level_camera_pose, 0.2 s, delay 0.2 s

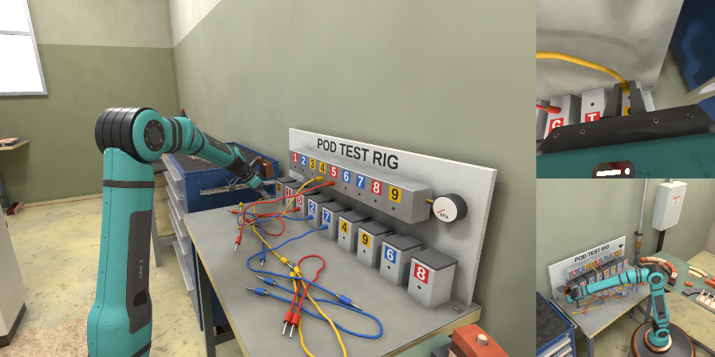R -20 434 1214, 56 79 25, -42 0 91, 14. Camera 479, -1 28 96, 100 2 0
R495608553556579525458500591014

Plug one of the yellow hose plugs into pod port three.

R498608554555580526458500591000
